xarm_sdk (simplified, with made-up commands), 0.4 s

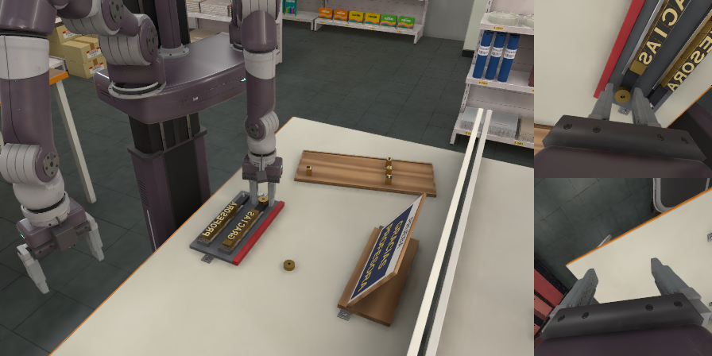R 294 -521 173, -1 1 -100, 0 100 1, 94. L 284 -16 37, -1 0 -100, -85 -53 1, 35. Base. Camera 945 -686 751, -57 59 -57, 73 69 -2
right.set_servo_cartesian([293.6, -521.2, 173.1, 179.6, -0.3, -180.0])
right.set_gripper_position(850)
left.set_servo_cartesian([284.0, -15.8, 36.9, 179.6, 0.4, -58.0])
left.set_gripper_position(314)
base.move(0.0, 0.0, 0.0)

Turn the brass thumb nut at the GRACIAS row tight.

left.set_servo_cartesian([284.0, -15.2, 36.5, 179.5, 0.0, -90.1])
left.set_gripper_position(161)
